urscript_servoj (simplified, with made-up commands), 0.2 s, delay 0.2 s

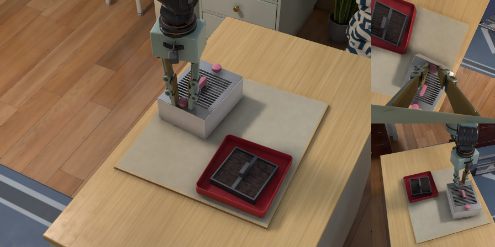R joints 21 47 95 0 38 147, 808 -292 918, 0 0 -100, -22 98 0, 35. Torso joints 159. Camera -131 -905 2001, 58 37 -73, 50 -86 -5
servoj([0.3584, 0.8188, 1.6573, -0.0015, 0.6642, 2.5676])
rq_move(204)
set_torso([0.159])

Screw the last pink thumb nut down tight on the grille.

servoj([0.3587, 0.8186, 1.6578, -0.0004, 0.6632, 1.8848])
